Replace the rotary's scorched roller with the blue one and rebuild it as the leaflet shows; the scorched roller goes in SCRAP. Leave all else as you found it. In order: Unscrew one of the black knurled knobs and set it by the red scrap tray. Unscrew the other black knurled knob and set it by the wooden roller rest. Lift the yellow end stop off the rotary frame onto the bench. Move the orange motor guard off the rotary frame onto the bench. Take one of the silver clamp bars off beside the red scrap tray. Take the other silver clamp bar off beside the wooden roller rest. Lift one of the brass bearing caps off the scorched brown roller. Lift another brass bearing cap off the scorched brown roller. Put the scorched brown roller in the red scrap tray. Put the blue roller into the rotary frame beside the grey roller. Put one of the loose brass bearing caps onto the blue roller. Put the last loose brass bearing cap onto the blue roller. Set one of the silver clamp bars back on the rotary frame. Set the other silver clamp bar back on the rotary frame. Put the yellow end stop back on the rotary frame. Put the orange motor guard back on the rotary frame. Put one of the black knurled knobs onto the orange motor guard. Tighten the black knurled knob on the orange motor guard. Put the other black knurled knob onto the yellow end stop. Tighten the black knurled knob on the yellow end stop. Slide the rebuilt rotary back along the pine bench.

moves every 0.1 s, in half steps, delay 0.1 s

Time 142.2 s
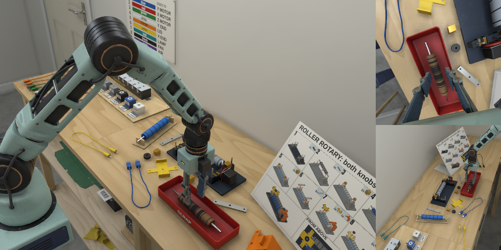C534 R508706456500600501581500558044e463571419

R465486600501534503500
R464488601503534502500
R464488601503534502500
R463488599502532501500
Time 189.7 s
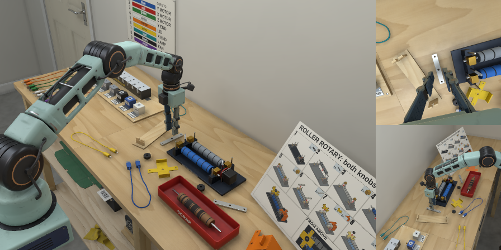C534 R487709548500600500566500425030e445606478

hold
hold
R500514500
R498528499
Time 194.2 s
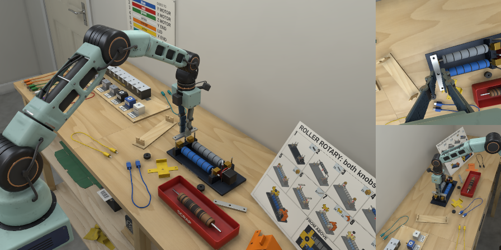C534 R501697529500600501566501425017e451591466

hold
R500502500
R500512500
R500522500
R500526500
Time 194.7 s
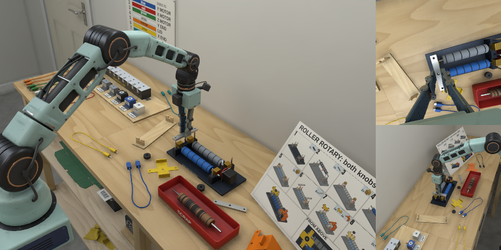C534 R501698529500600501566501425017e451591466

R500524500
R500518500
R500510500
R498504499
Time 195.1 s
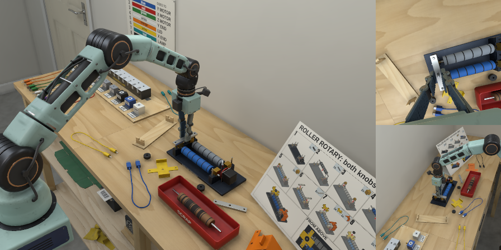C534 R501703529500600501566501425017e452594467

hold
R500502500
hold
R500502500500500500510
hold
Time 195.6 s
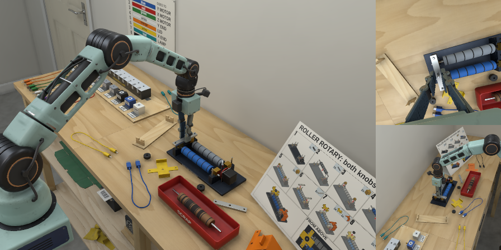C534 R501704529500600501566501425017e452594467

hold
hold
hold
hold
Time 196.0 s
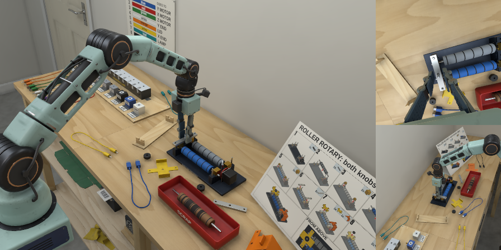C534 R501704529500600501566501425027e452594467

R500486500
R500470500
R500456500
R503452495499502502503
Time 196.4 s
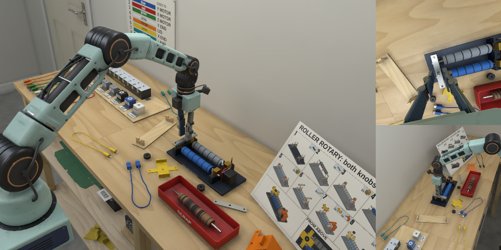C534 R501700528500600501566501425027e451592467

R516456470500514500500
R532468440500528500500
R544484419500536500500
R549502408500538500500
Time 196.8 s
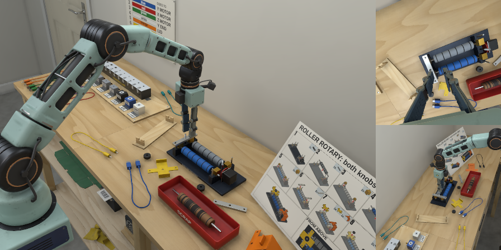C534 R504692522500600501558501418030e451586462

R549514405499538502500
R551516406499538502500
R551516406500538500500
R549514405500538500500
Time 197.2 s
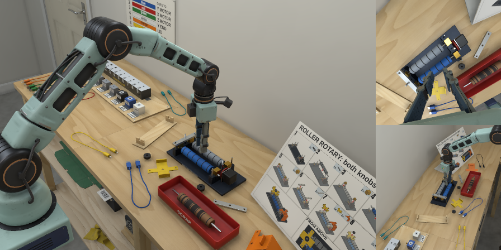C534 R517694499500600501528501404030e455582454

R551514406498538499500
R549516408498536499500
R549518405500538500500
R549516408500538500500
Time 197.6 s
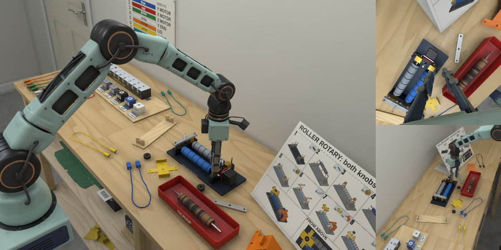C534 R526697481500600501504501400030e460581447

R548522409498536499500
R544530419500534500500
R531538441500526500500
R517542468498518499500
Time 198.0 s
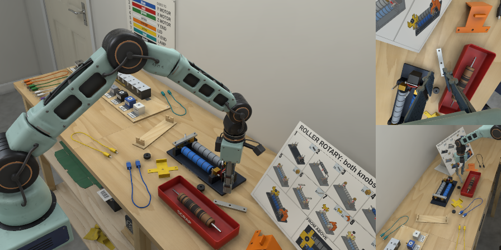C534 R538703460500600501473501404030e466584441

R504536491
R501522498
R500510500501500498500
R500502500
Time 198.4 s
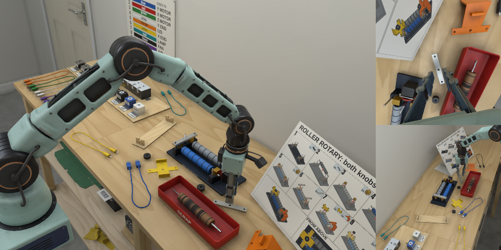C534 R539710458500600500468500405030e470588441

R500498500500500500500
hold
hold
hold
R500514500
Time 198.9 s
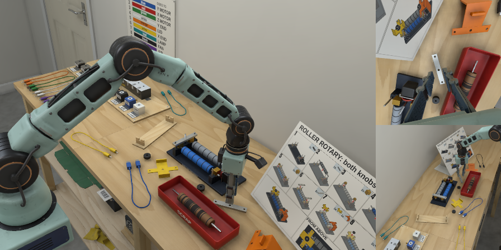C534 R539710458501600501468501405030e470588441

R500528500
R500536500
R500534500
R500526500
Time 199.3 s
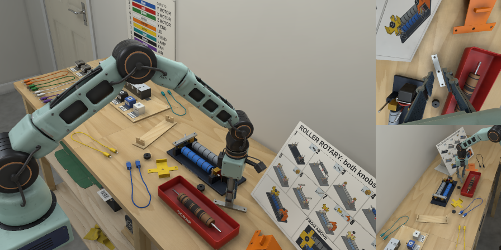C534 R539715458500600500468501405030e471591442

R500516500
R500508500
hold
hold
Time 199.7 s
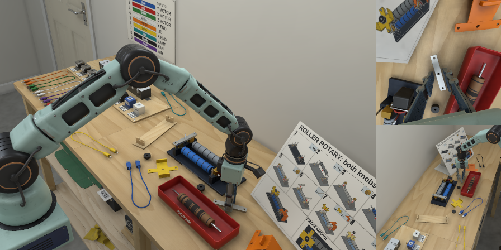C534 R539719458500600500468501405030e473593442

hold
R500500500500500500470
hold
hold
hold
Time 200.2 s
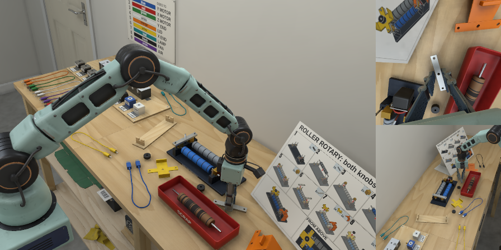C534 R539719458501600501468501405018e473593442

hold
hold
hold
hold
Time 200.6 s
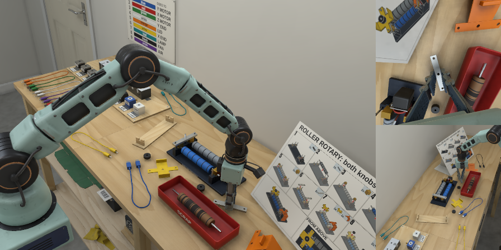C534 R539719458501600501468501405017e473593442

R499476502500492500500
R499450509500482500500
R496430531500460500500
R492426558499440502500
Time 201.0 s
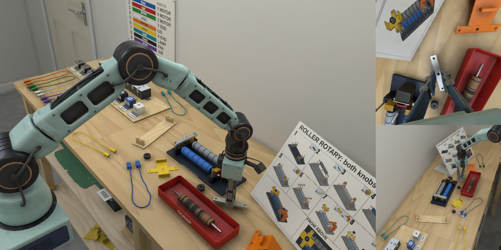C534 R539714459501600501474501403017e471590441

R488430577499430502500
R488436587499428502500
R488442591500428500500
R487452589500430500500
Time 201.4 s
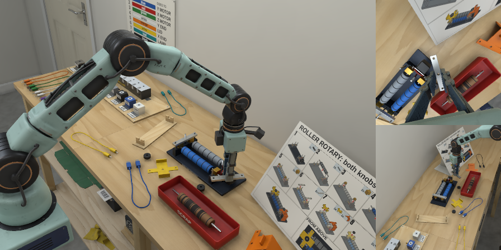C534 R537700471500600501517501401017e467585443

R488476574500442500500
R490498556502456501500
R497512529502476501500
R500514507
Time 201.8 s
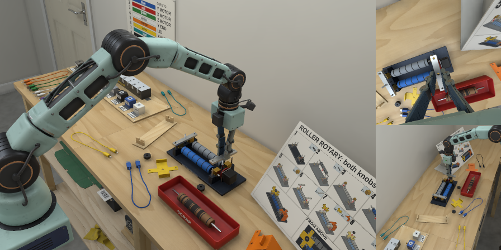C534 R534692490500600500563500423017e466587447

hold
R500502500
hold
hold
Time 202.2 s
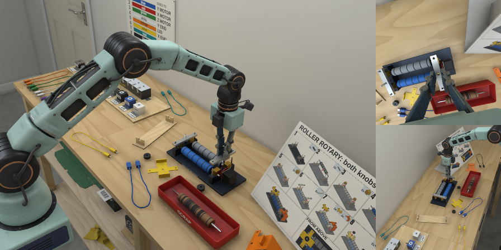C534 R534694491500600501566501425017e467589447

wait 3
R500506500
R500514500500498500500
R502516501
R502514501
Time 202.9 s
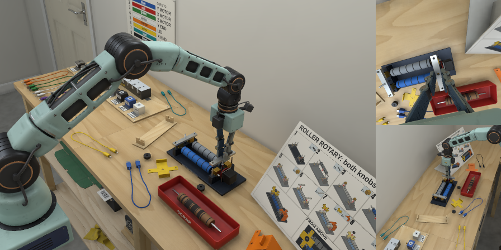C534 R534696491500600501566501425017e467589447

R500508500
hold
hold
R500512500
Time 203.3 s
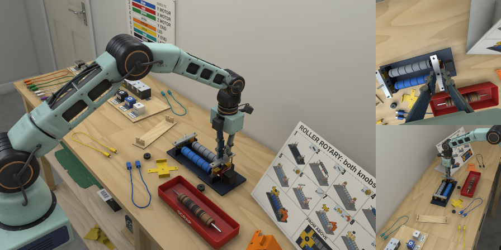C534 R534697491500600501566501425017e467590447

R500524500
R500528500
R500522500
R500516500
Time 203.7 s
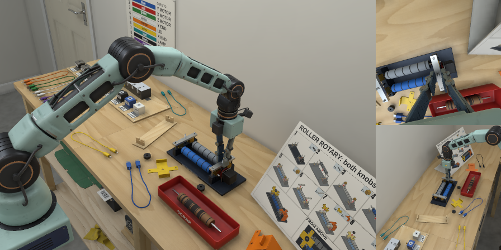C534 R534702491500600501566501425017e468592448

R500512500
hold
hold
R500502500500500500510
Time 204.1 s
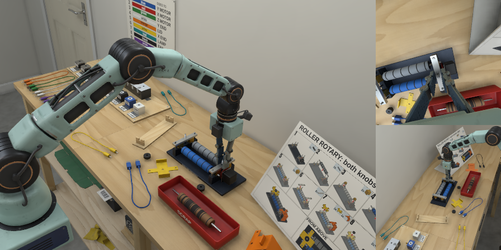C534 R534704491500600501566501425017e469593448

R500500500
hold
hold
hold
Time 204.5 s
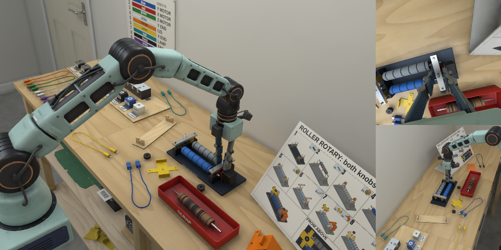C534 R534704491500600501566501425027e469593448

R500486500
R500472500
R500460500
R494456501499502502540
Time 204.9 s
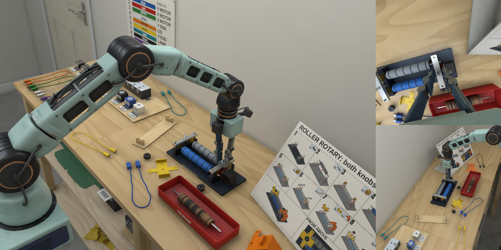C534 R534700491500600501566501425027e468592448

R467462506500510500540
R432474514500520500540
R411494519500526500540
R406512520500526500540
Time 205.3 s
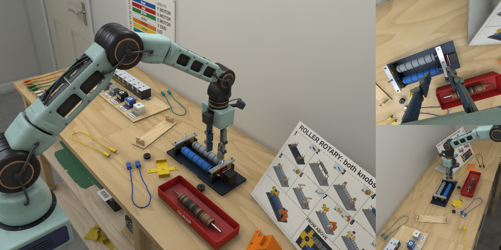C534 R524693493500600501558501419055e462583448

R401522519499526502540
R401522519499526502528
R400524521500526500500
R401526519500526500500
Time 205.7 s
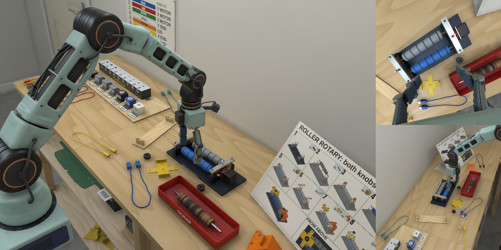C534 R503698497500600501541501409104e451575451

R406528520499526502500
R417532518499524502500
R440538512500518500500
R469540506500510500500
